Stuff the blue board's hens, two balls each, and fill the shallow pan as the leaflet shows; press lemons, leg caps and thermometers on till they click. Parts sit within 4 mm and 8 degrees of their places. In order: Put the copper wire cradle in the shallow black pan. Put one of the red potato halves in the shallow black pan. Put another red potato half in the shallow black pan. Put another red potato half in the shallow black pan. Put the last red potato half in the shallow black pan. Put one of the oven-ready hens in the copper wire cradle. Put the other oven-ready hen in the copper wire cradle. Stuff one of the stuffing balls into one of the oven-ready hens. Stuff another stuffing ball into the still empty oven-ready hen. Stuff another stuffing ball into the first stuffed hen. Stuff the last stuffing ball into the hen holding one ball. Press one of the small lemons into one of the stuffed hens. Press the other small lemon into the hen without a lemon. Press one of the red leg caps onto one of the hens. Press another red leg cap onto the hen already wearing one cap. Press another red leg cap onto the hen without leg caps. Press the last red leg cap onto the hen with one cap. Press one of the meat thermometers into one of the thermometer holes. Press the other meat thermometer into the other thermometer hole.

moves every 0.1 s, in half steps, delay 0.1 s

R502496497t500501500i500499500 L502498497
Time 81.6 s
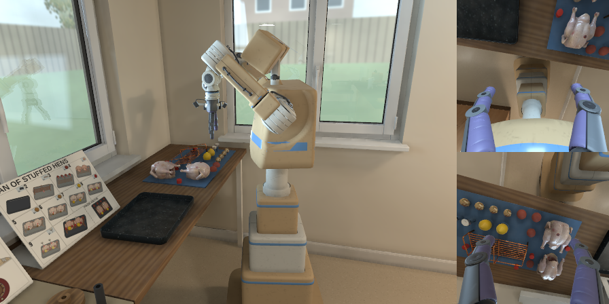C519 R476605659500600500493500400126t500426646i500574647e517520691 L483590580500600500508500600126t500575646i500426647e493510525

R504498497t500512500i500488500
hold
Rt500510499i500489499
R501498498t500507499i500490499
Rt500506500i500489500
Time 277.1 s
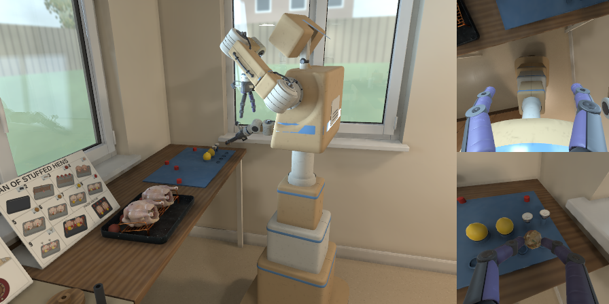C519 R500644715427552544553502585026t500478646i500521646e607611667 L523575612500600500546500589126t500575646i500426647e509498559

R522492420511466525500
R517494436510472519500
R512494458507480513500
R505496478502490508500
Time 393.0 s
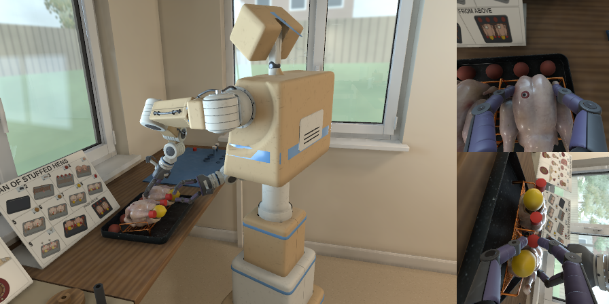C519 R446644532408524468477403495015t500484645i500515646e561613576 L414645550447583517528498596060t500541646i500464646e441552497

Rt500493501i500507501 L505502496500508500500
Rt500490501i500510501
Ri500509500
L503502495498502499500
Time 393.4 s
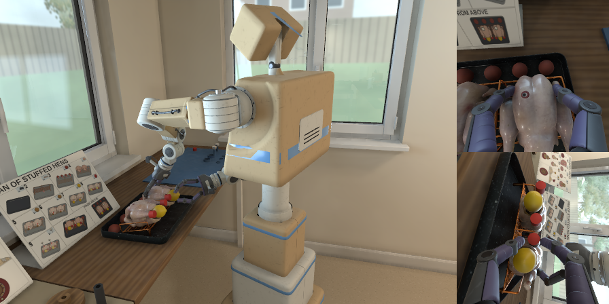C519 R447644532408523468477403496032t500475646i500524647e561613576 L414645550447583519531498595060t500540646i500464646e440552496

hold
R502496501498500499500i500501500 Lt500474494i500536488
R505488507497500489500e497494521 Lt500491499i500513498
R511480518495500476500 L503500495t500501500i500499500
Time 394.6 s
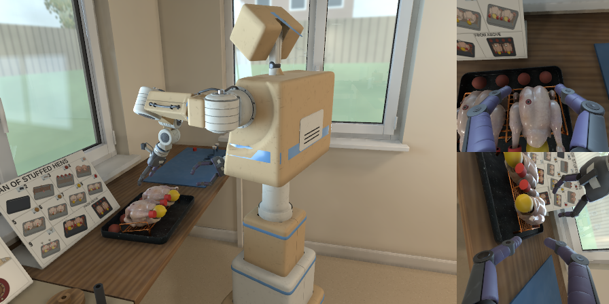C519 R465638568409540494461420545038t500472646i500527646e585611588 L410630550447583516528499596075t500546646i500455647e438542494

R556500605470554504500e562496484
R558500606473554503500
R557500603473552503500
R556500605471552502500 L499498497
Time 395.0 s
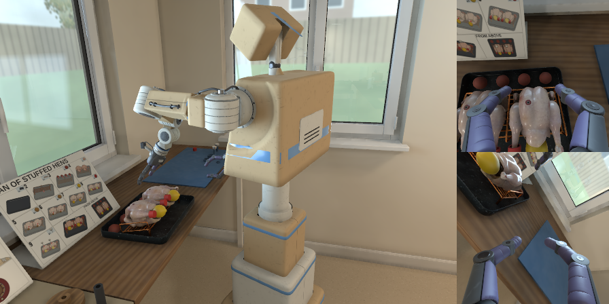C519 R477638592411540520486432572039t500472646i500528646e597610585 L410630550447583516527499596075t500546646i500455647e438542495

R554500604471552502500
R554500604473552503500
R554500604473552503500
R556500605471552502500e503498506
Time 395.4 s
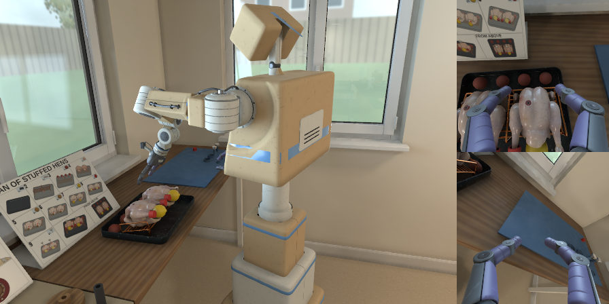C519 R489639615422545543517450585039t500472646i500528646e602609584 L410630550447583516527499596075t500546646i500455647e438542495

R555498606472552501500e497498514
R552498604472552501500e489498515
R553498605471552502500
R554498604471552502500
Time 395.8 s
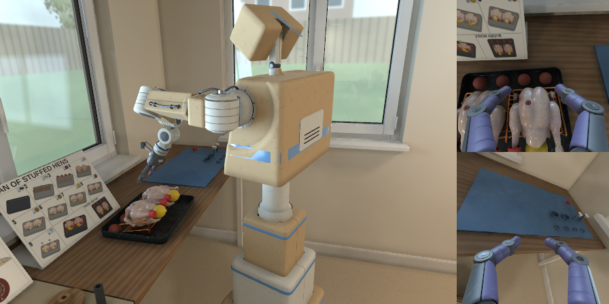C519 R501639640441556558550469581039t500472646i500528646e602608588 L410630550447583516527499596075t500546646i500455647e438542495

R554496604472550501500
R552494607472550501500
R552496604472550501500
R553496605472552501500
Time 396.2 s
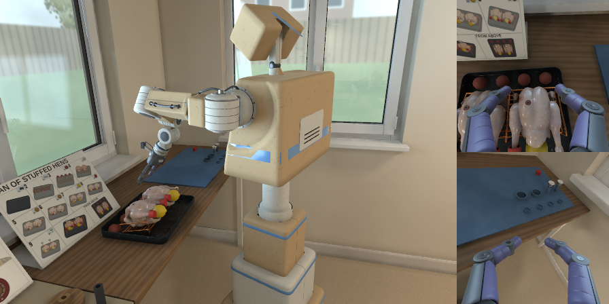C519 R514640663463568563578486561039t500472646i500528646e592610589 L410630550447583516527499596075t500546646i500455647e438542495

R553494605471552502500
R551494602471548502500
R549494596474546502500 L502496497
R545494592477544501500
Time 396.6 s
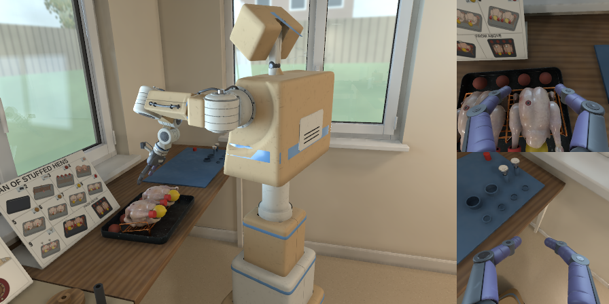C519 R525640686484581556595498530039t500472646i500528646e574606599 L410630550447583516527499596075t500546646i500455647e438542495

R536492571484534500500
R527490547489522499500
R515492522497512498500
hold
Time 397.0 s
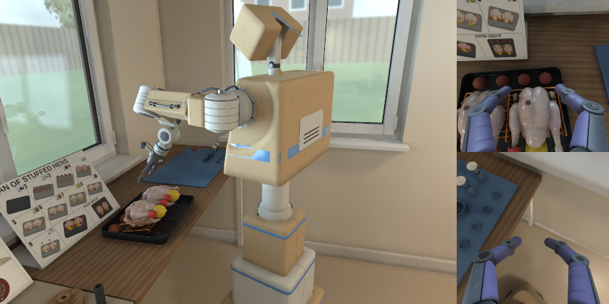C519 R531640697493587549599501513039t500472646i500528646e568598609 L410630550447583516527499596075t500546646i500455647e438542494

hold
hold
R501496498500500500500
hold
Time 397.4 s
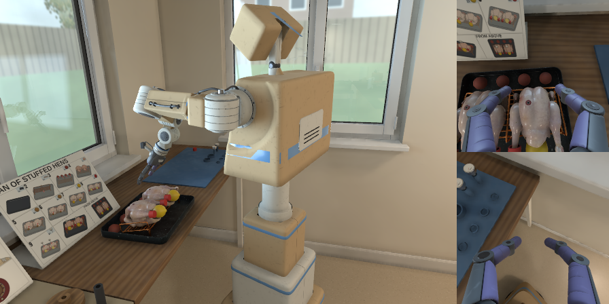C519 R531640698494587550599500512039t500472646i500528646e568598609 L410630550447583516527499596075t500546646i500455647e438542494

B500498502
B500492507
R502496497 B500484515
B501475523
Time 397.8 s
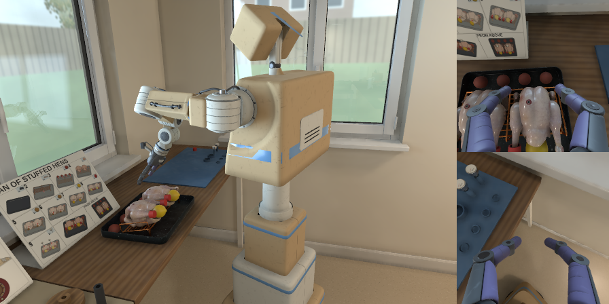C519 R528640700493586550599500515039t500472646i500528646e568598613 L410630550446583515525498597075t500546646i500455647e441542495

B501467531
B501459538
B501452544
B502447549
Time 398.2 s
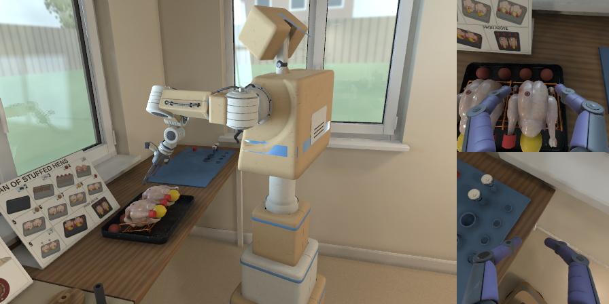C519 R516640712487587548597500526039t500472646i500528646e565598630 L416630549445583509514498599075t500546646i500455647e452542498

B503442554
B503438557
B503436559
B504433562
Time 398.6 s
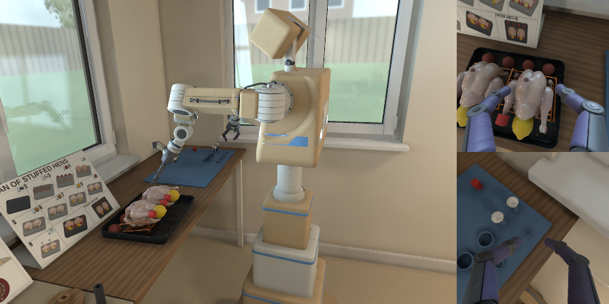C519 R495640727479587545591500542039t500472646i500528646e557598654 L424630550444583499497498600075t500546646i500455647e468542506

B504433562
B503436560
B503436559
B503439556
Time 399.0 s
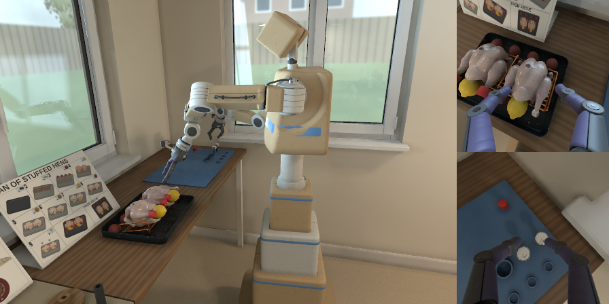C519 R469640739471587541582500558039t500472646i500528646e543598679 L432630552445583489478498598075t500546646i500455647e483542516

B502445551
B502450547
B502457540
B501464533
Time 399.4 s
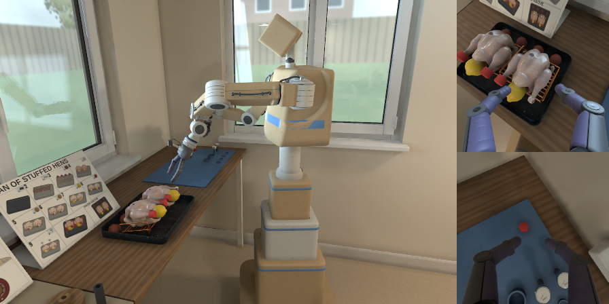C519 R447640745465587536572500569039t500472646i500528646e530598696 L438630555447583481464499593075t500546646i500455647e494542526

B500472525
B500481518
B500490510
hold
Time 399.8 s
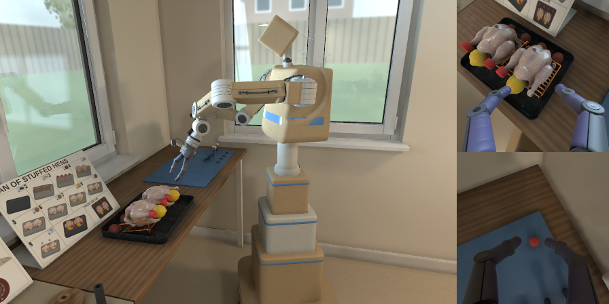C519 R438640747463587534568500573039t500472646i500528646e524598703 L440630556449583478459499591075t500546646i500455647e498542531

hold
R503496499
hold
hold
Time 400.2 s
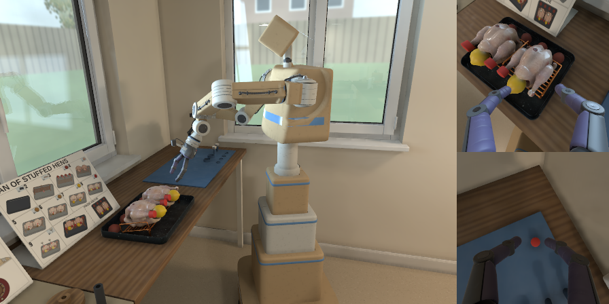C519 R438640747463587534568500573039t500472646i500528646e524598703 L440630556449583478459498591075t500546646i500455647e498542531

hold
hold
R505514498
R506536501
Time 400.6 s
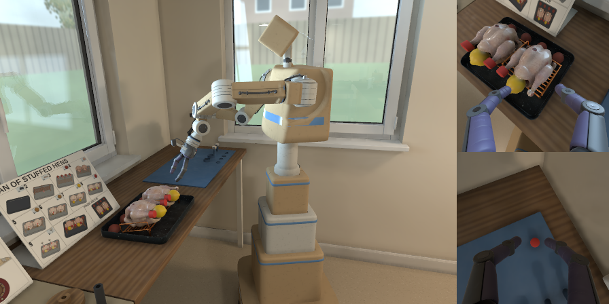C519 R439642747463587534568500573039t500472646i500528646e524598703 L440630556449583478459499591075t500546646i500455647e498542531

R508556502
R508564502
R509560500
R507550499
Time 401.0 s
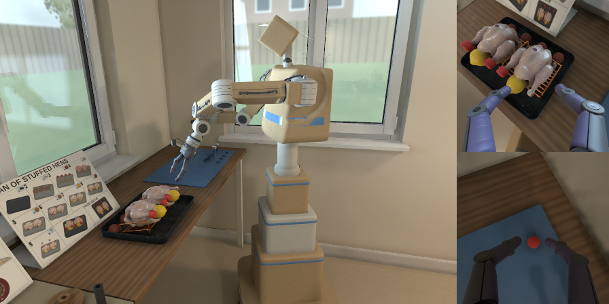C519 R440655748464587534568500573039t500472646i500528646e525599702 L440630556449583478459499591075t500546646i500455647e498542531

R505538498
R504524497
R504512497
hold
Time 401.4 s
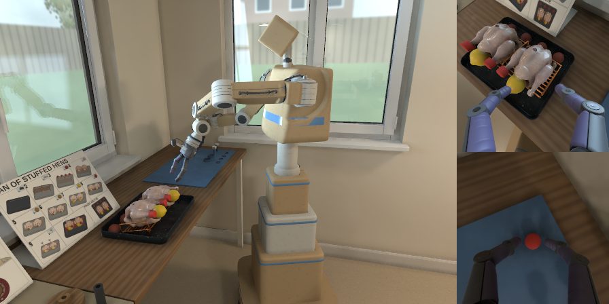C519 R440662748463587534568500573039t500472646i500528646e524599701 L440630556449583478459499591075t500546646i500455647e498542531

hold
Rt500506500i500494500
Rt500511500i500488500
Rt500505500i500495500
Rt500506498i500492498
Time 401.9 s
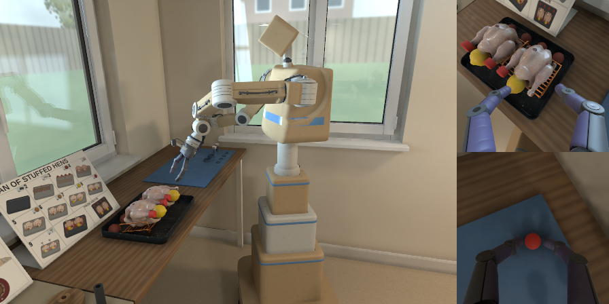C519 R440663748463587534568500573025t500480646i500521647e524599701 L440630556449583478459499591075t500546646i500455647e498542531

Rt500511496i500484494
Rt500517493i500476490
Rt500517493i500476490
hold
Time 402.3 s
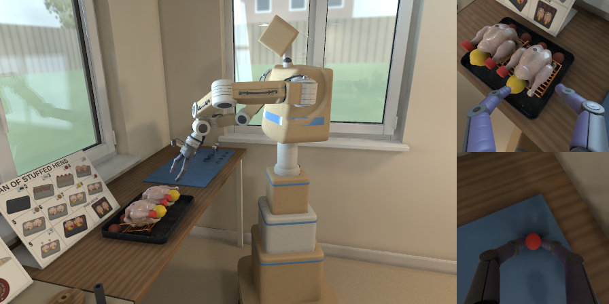C519 R440663748463587534568500573017t500483645i500517645e524599701 L440630556449583478459499591075t500546646i500455647e498542531

Rt500515494
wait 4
R502494497
hold
hold
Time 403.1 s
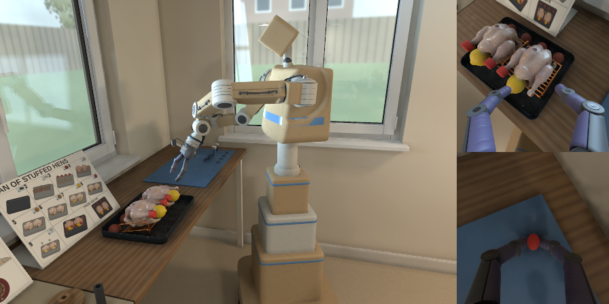C519 R440662748463587534568500573014t500485644i500515645e524599701 L440630556449583478459499591075t500546646i500455647e498542531

hold
R504472497 L510496487
R503448495 L515496474
R505430482503494502500 L520496461
R510424466507486504500e528518499 L523498455
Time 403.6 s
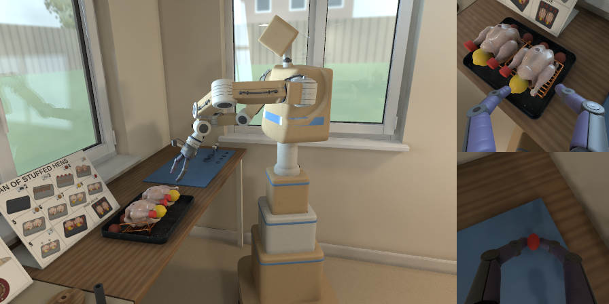C519 R440655747463586534568500574014t500485644i500515645e526601701 L442630552449583478459498591075t500546646i500455647e498541526

R517444432512470507500e554534489 L520498461
R525474402518454512500e577544477 L516496472
R528488385522446514500e590540479 L509496484
R528492380522446514500e587528491
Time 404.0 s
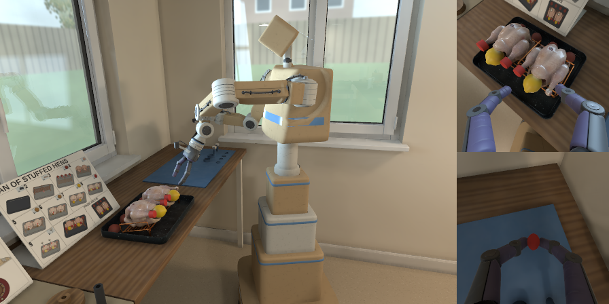C519 R444646731448579532546495588014t500485644i500515645e543609698 L445630545448583478459498591075t500546646i500455647e499540520

R526494379521444516500e580516504
R526492379523442517500
R528490380523444515500
R528492376522444514500
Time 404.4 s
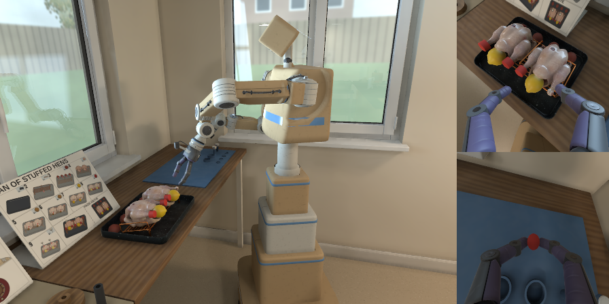C519 R449644704429568519508481598014t500485644i500515645e560611700 L445630545449583478459499591075t500546646i500455647e499540520

R526492379521444516500
R528492380523444517500
R527490382521444516500
R527490382521444516500e505494512
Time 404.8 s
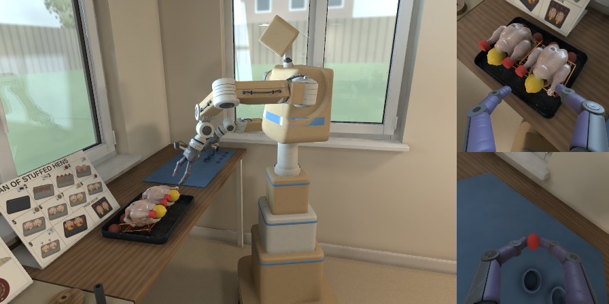C519 R454642678418557497472464589014t500485644i500515645e567610702 L445630545449583478459499591075t500546646i500455647e499540520

R526490384521444516500
R524490383523444515500
R525490381523444515500
R524490383521446516500
